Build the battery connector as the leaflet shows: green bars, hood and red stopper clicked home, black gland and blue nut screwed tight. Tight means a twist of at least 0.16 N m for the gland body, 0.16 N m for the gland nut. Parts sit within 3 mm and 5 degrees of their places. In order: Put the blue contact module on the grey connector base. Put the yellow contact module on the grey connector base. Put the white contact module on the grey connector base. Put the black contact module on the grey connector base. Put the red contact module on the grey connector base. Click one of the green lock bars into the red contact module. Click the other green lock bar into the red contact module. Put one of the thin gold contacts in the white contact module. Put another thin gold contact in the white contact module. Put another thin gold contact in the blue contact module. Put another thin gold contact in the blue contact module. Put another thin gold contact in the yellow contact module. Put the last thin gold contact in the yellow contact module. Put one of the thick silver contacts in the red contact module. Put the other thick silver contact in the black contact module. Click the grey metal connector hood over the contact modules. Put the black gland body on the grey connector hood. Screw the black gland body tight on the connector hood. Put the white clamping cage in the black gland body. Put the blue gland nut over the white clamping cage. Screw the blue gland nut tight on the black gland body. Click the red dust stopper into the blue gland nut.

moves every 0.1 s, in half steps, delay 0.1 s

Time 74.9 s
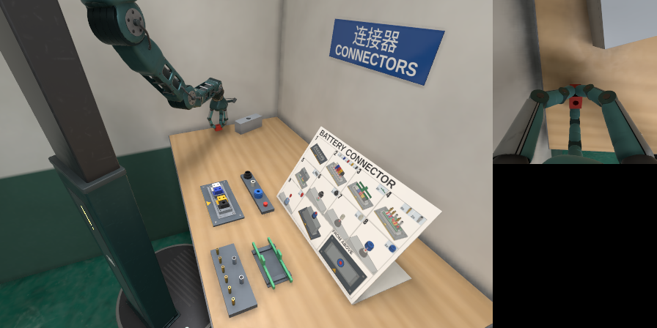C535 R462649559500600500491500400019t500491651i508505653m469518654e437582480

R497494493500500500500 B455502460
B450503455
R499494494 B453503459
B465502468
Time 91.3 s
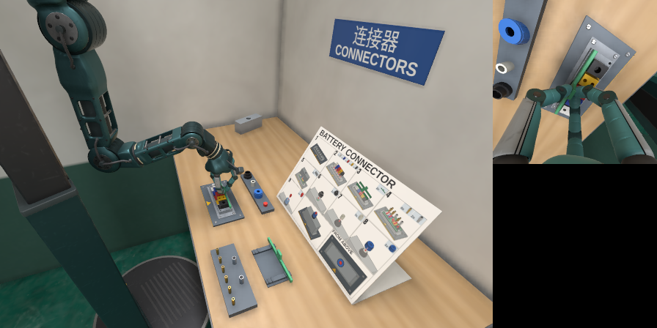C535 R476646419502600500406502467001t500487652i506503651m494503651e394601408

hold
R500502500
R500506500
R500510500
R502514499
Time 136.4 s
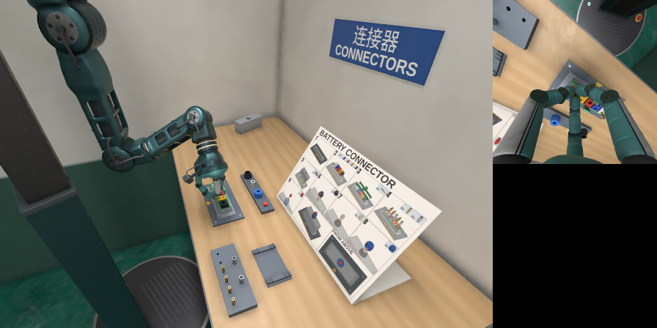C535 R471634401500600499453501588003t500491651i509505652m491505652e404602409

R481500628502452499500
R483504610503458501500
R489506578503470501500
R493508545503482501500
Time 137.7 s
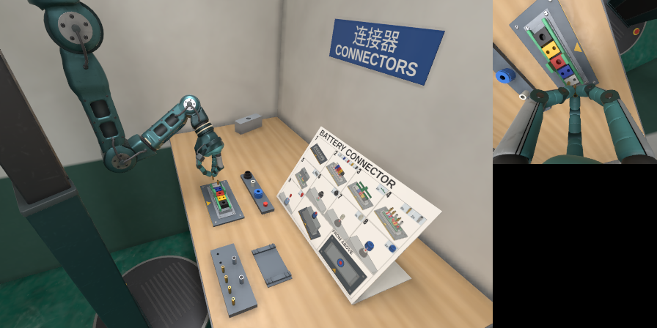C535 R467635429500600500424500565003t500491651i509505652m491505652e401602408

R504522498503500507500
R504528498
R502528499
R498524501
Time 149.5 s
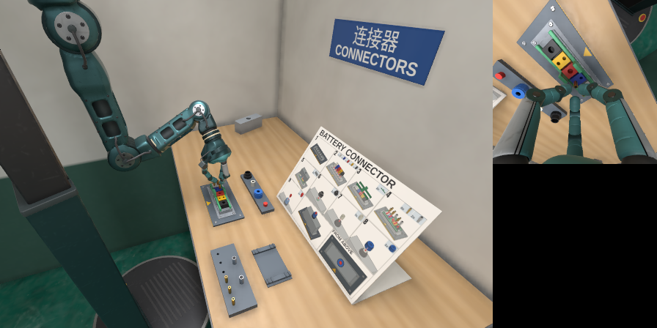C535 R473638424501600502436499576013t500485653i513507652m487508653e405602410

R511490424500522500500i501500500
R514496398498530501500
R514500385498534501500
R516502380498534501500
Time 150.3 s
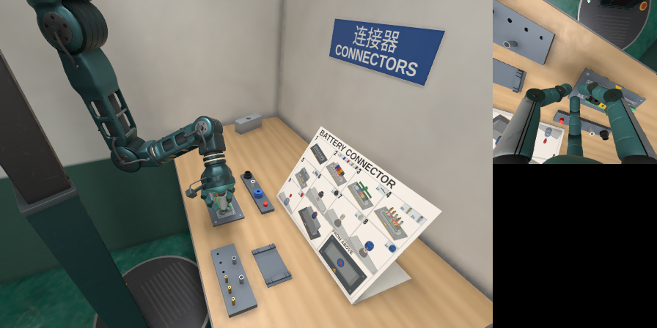C535 R478636382500600502473498596014t500485653i513508652m487508653e411601408

R518510379496534500500
R518512379497536499500
R517516381498536501500
R517520381498534501500
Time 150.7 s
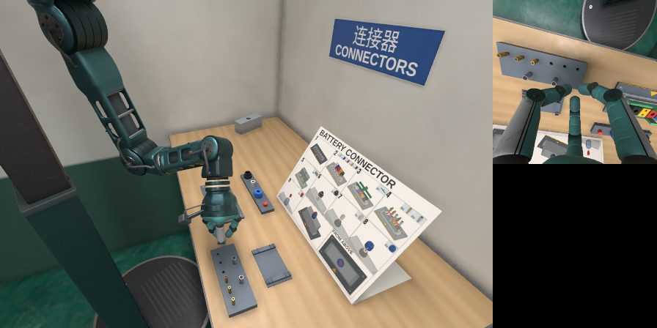C535 R482639357500600501498499600014t500485653i513508652m487508653e421599401

R515522400496530500500
R509520431496520500500
R506516462497510499500
R504512485
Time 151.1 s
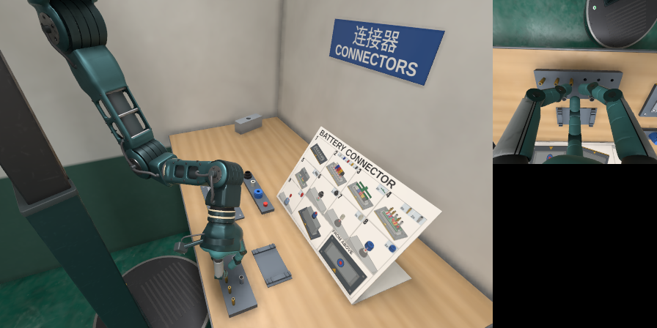C535 R484643339500600500516500599014t500485653i513508652m487508653e431595392

R501506497500502500500
hold
R500500500
hold
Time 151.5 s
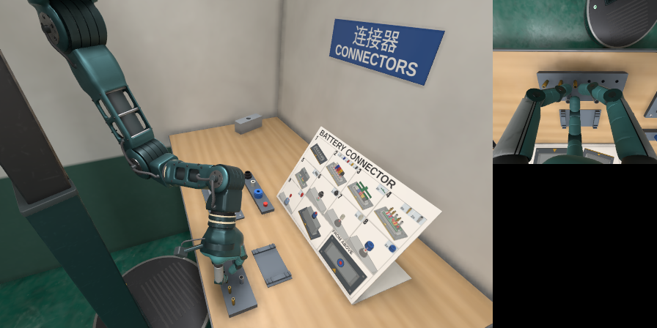C535 R484644338500600500517500599014t500485653i513508652m487508653e432594390

hold
hold
R498506501
R498510501
R498512501
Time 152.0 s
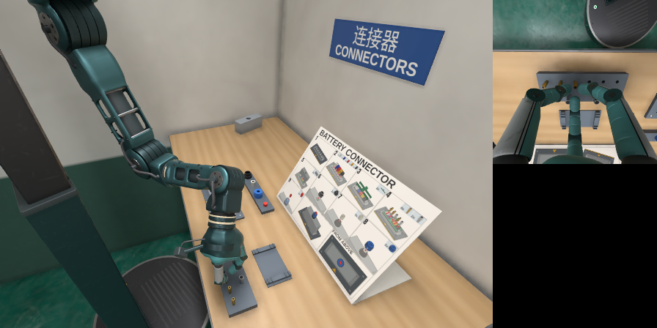C535 R484645338500600500517500599014t500485653i513508652m487508653e432594390

R500510500
R500518500
R500524500
R498520501
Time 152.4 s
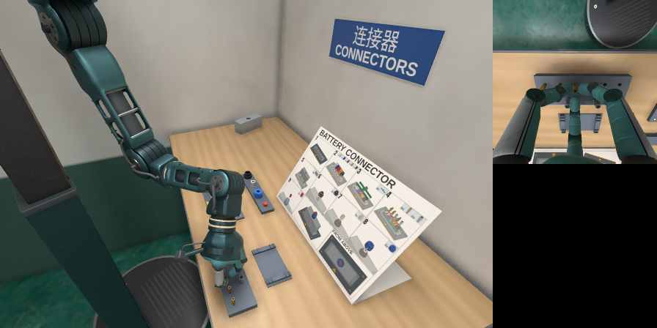C535 R484648338500600500517500599014t500485653i513508652m487508653e431594391

R500510500
R500504500
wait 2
Rt500505500i496498500m505497500
hold
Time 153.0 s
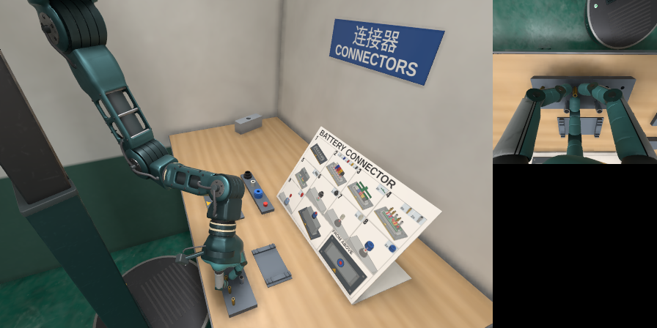C535 R484651338500600500517500599014t500485653i513508652m487508653e431594391

Rt500505500i496497500m505497500
Rt500505500i495497500m505497500
Rt500503498i497498498m504498497
Rt500505496i493496495m508495494
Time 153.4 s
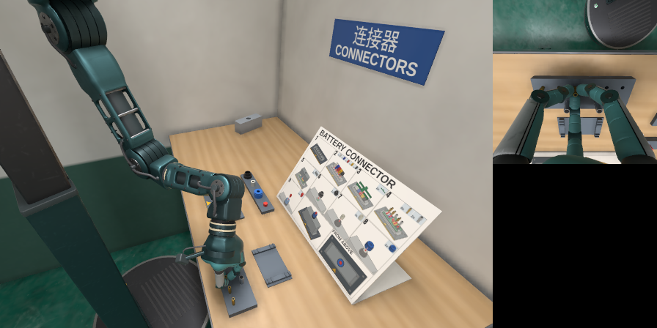C535 R484650338500600500517500599005t500490653i510506653m491505654e431594391

Rt500508494i489494492m512493491
Rm511493493
R500494500
R500486500t500507497
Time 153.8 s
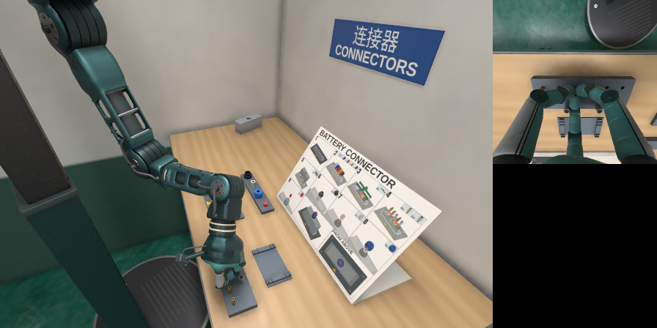C535 R484651338500600500517500599003t500491651i509505652m492505652e431594391

R500476500
R500466500
R499458512498496501500
R494458534498488501500
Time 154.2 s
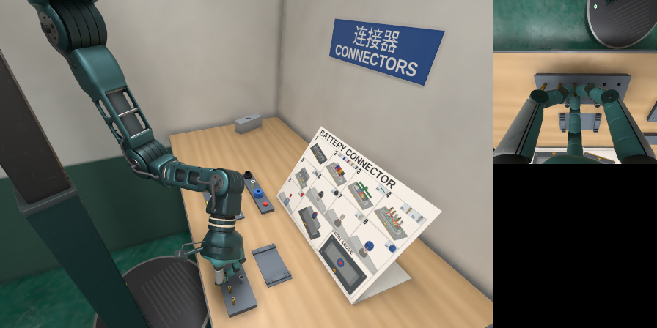C535 R484646338500600500517500599003t500491652i509505652m492505652e431594391

R488464563500478500500
R482468593500468500500
R481474613500462500500
R479482619503458501500
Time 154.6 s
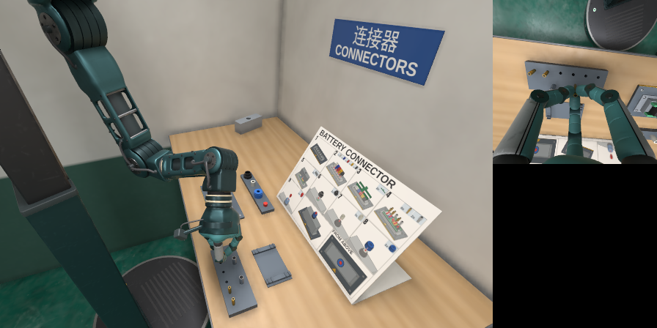C535 R482638350500600499502501600003t500491652i509505652m492505652e425598397

R479488619503458501500
R479490619501458502500
R479492619501458502500
R479494619503458501500
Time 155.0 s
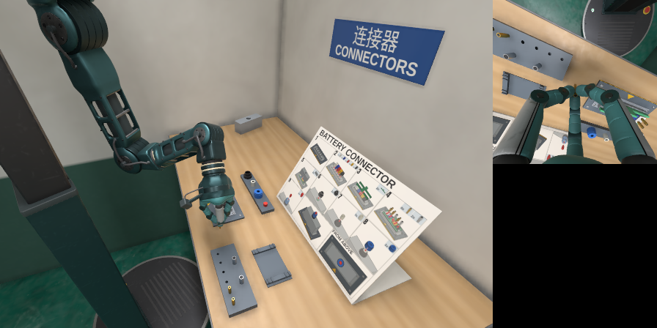C535 R478635375500600499473501596003t500491652i509505652m492505652e413601407

R480496620503458501500
R478498621503458501500
R480500620503458501500
R480504620503458501500
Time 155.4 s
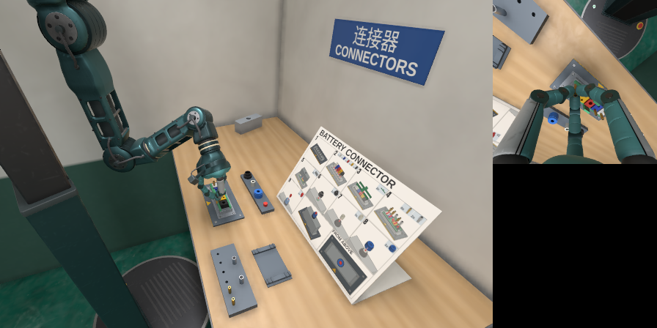C535 R473633400499600499445501584003t500491652i509505652m492505652e403602409

R483506603503464501500
R488506572503474501500
R494506543503484501500
R497506521
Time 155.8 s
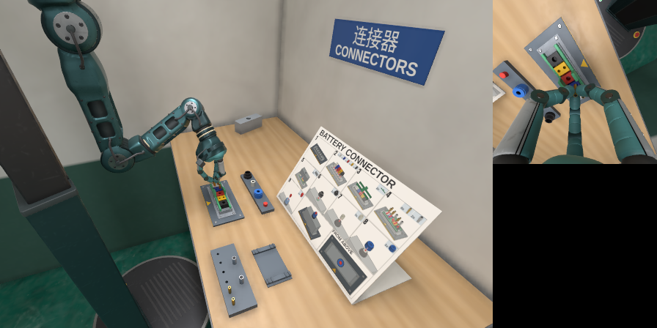C535 R469634420499600499426500567003t500491652i509505652m492505652e401602408

R500504509502498499500
hold
hold
hold
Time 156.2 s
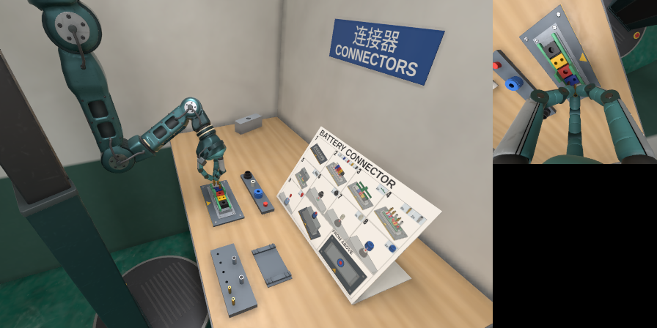C535 R469635423500600500423500564003t500491652i509505652m492505652e401602408

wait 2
R502512499
R502524499503500501500
R502530499
R500528500
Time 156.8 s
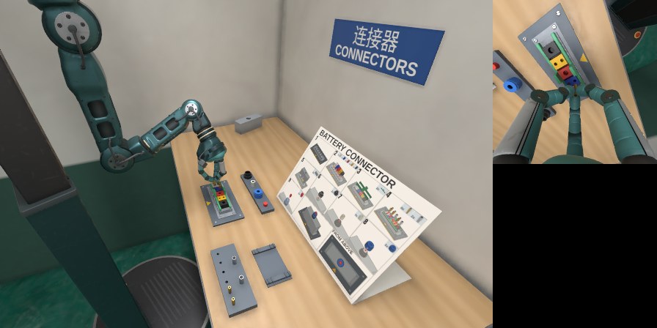C535 R469637423499600500424499564003t500491652i509505652m492505652e400602408

R500522500
R500516500
R500512500
R500508500
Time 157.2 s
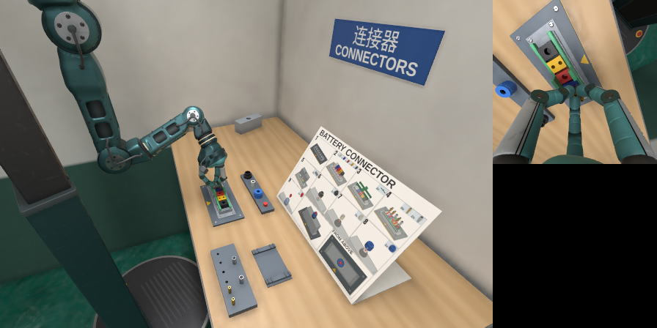C535 R470642423499600501423499564003t500491652i509505652m492505652e399601407

R500504500
hold
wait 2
Rt500504498i495497497m505497497
Rt500500501i499500500m501500500
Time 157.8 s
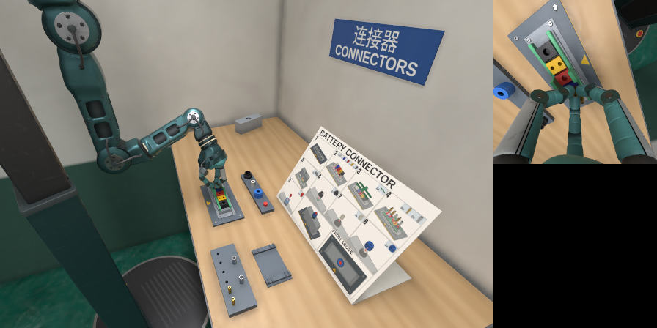C535 R469643423499600501424499564003t500491652i509505652m492505652e398601407

Rt500499500i501500500m499500500
Rt500498500i501501500m499501500
Rt500498499i502501499m498501499
Rt500497499
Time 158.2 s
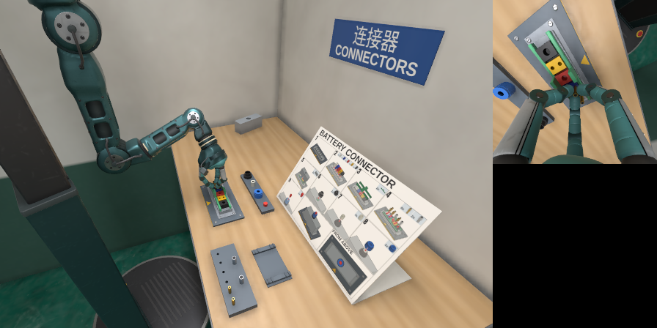C535 R469643423499600501424499564007t500489652i511506652m490506653e398601407

Rt500498500i502501500m498501500
Rt500498500i501500500
R500496500i501500501m498501501
R500488500
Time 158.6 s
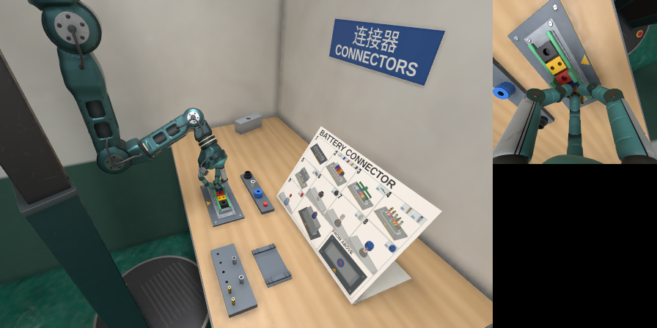C535 R469643423499600501424499564011t500486652i512507652m488507652e398601407

R500480500
R500472500t500499501
R503472483498506501500
R510480455498514501500
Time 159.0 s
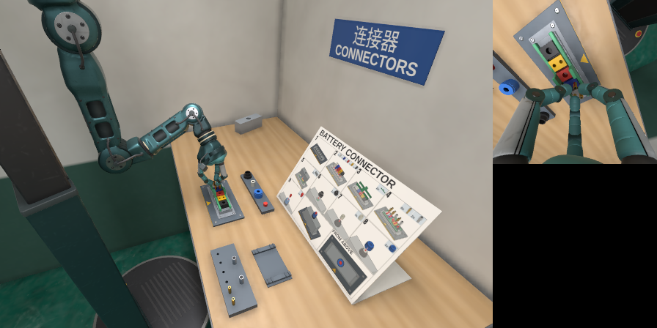C535 R469638423499600501424499565013t500485652i513508653m487507653e399602408

R516490422500526500500
R520496393500534500500
R523500376500540500500
R526502373497542499500
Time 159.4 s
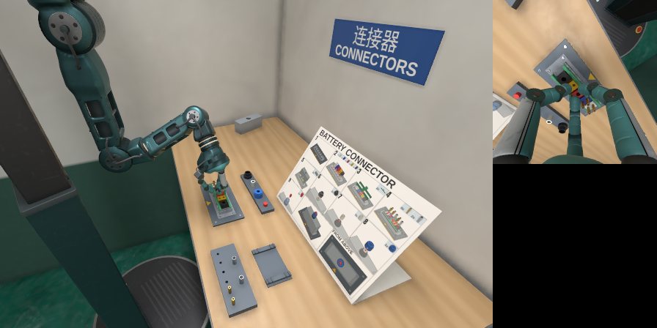C535 R473636405499600501438499578013t500485653i513508653m487507653e401602409

R526502373497542499500
R525504371497542499500
R525506371497542499500
R525508371498542501500
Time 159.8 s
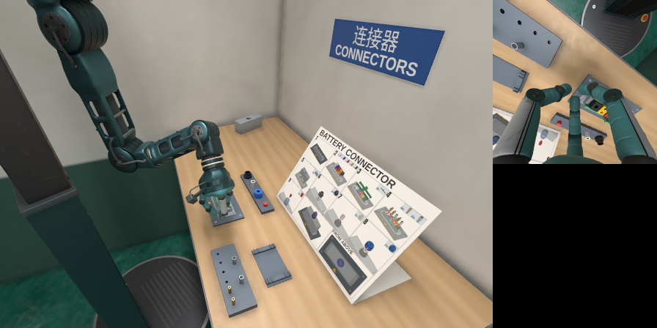C535 R478637378500600501464499593013t500485653i513508653m487507653e409601408

R526510373498540501500
R526512373497542499500
R526514373496542500500
R526518373496542500500
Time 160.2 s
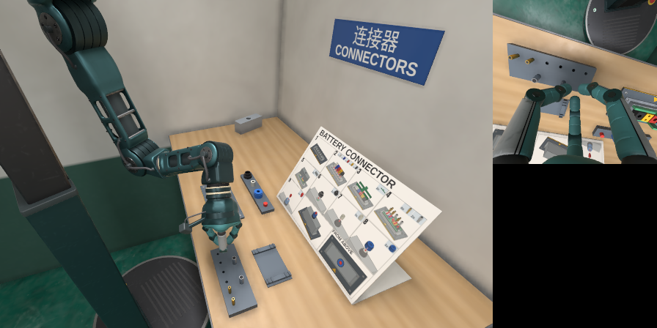C535 R483639352500600501494499600013t500485653i513508653m487507653e423599399

R522520392497534499500
R515520424499524498500
R509516458497514499500
R503510483
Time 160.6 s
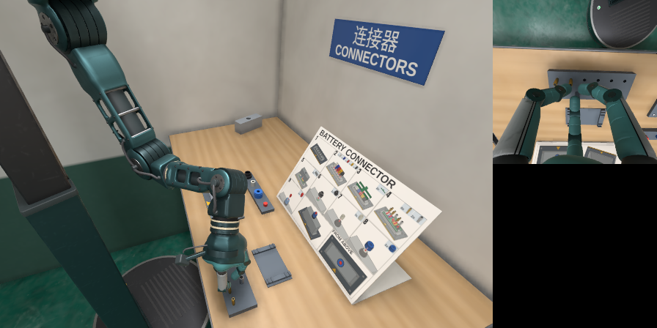C535 R486643332500600501516499599013t500485653i513507653m487507653e434592387

R501506497498502501500
hold
hold
hold
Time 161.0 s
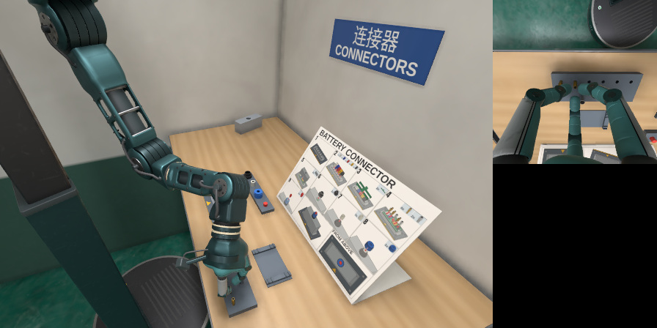C535 R487645331500600500517500599013t500485653i513507653m487507653e436591386

hold
R500500500
hold
hold
R498504501
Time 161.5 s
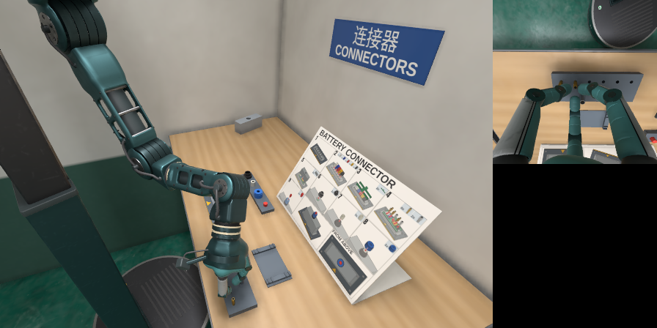C535 R487645331500600500517500599013t500485653i513507653m487507653e436591386

R498510501
R498512501
R498510501
R498516501
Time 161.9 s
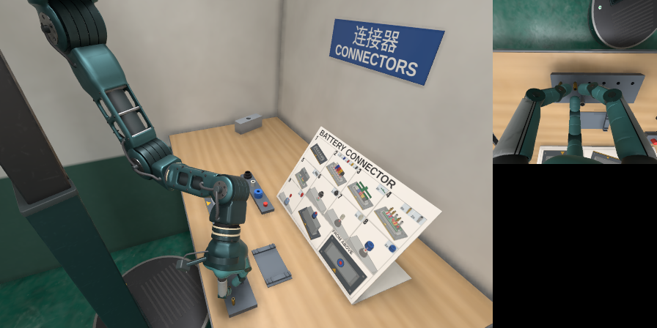C535 R486646331500600500517500599013t500485653i513507653m487507653e435592386

R500524500
R500520500
R500510500
R500504500
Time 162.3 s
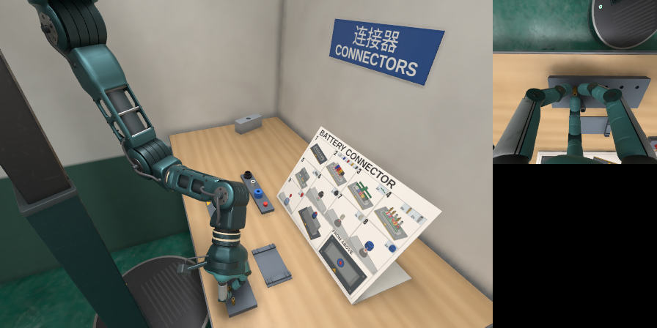C535 R486650331500600500517500599013t500485653i513507653m487507653e435592386

hold
hold
hold
Rt500506500i496497500m505497500
hold
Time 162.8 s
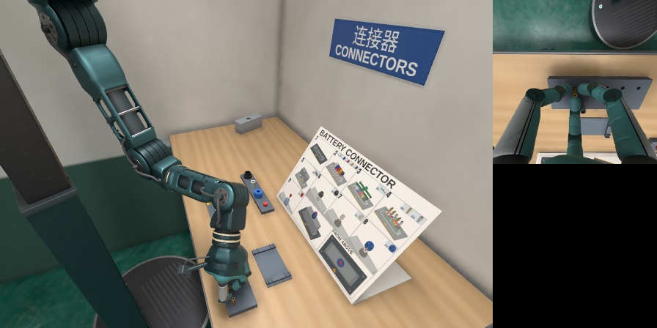C535 R486651331500600500517500599013t500485653i513507653m487507653e435592386

Rt500506500i495497500m505497500
Rt500504500
Rt500504498i495497497m505497497
Rt500507496i491495494m510494494
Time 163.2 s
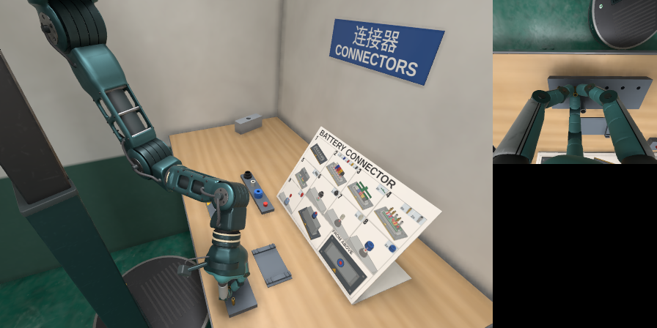C535 R486650331500600500517500599005t500490654i510506654m490506654e435592386

Rt500509494i488493492m513493491
Rm512493492
R500496500
R500486500i489494494
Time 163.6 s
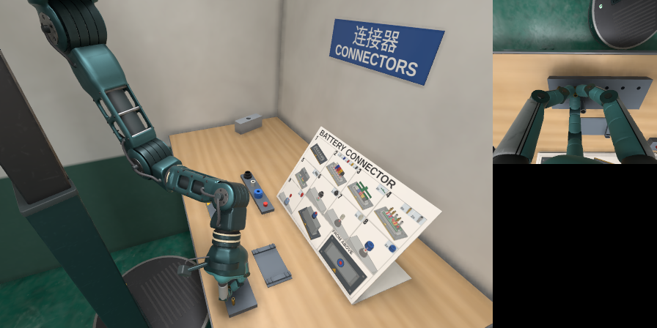C535 R486651331500600500517500599003t500491652i509505652m492505652e435592386

R500474500t500508496
R500466500
R498460514500498500500
R496456539500494500500
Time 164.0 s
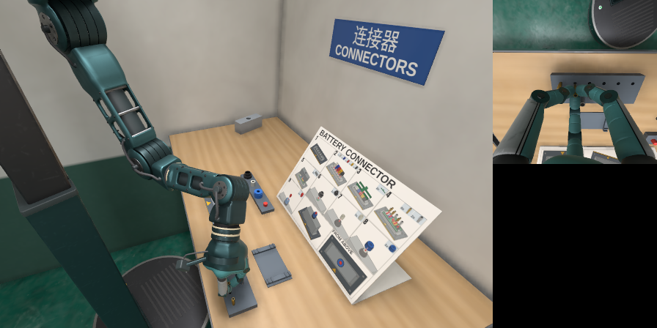C535 R486645331500600500517500599003t500491652i509505652m492505652e435592386

R490460573500486500500
R488466605500480500500
R485476627501478502500
R483482632501476502500
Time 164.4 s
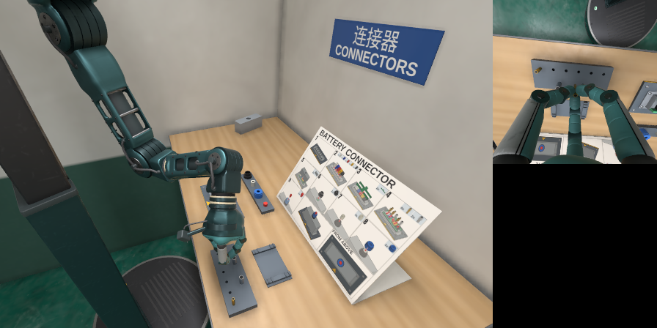C535 R485637348500600499506501600003t500491652i509505652m492505652e430596394

R483486632503476501500
R484490634503476501500
R484494634503474501500
R484496634500474500500
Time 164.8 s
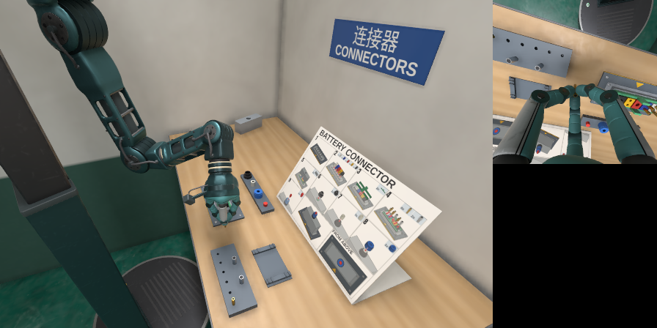C535 R481634376500600499489501599003t500491652i509505652m492505652e420600405

R484498634502476499500
R484502634503476501500
R487504617503478501500
R490506582501484502500
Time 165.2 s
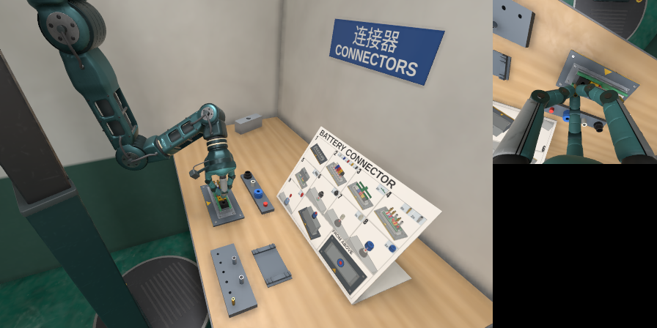C535 R478634403500600499471501596003t500491652i509505652m492505652e413601410

R495506546503492501500
R500506522503496501500
R501504511
hold
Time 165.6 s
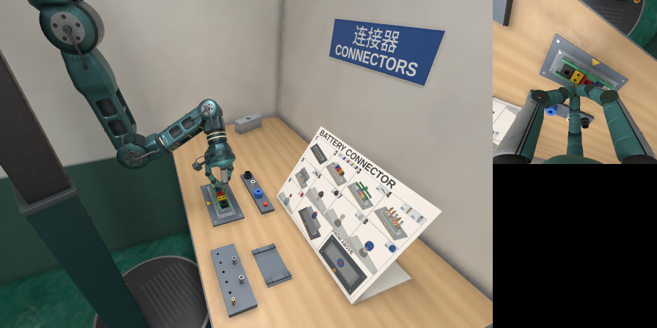C535 R477635412500600499466500594003t500491652i509505652m492505652e412601412

hold
hold
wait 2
R502512499503500501500
R501524497
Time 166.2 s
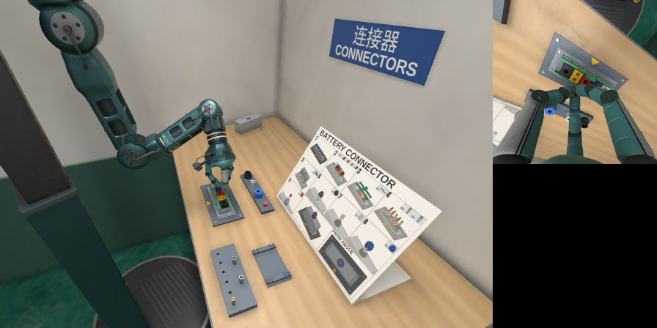C535 R477635413500600500466500594003t500491652i509505652m492505652e412601412

R501530497501500502500
R502528499
R500522500
R500514500i488494493m511494493
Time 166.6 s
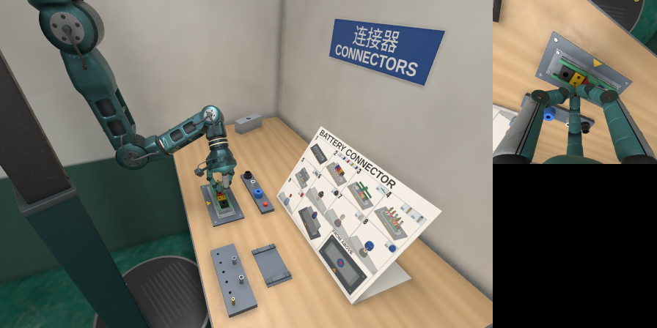C535 R477640412498600501466499594003t500491652i509505652m492505652e411601411

R500510500
R500508500
hold
hold
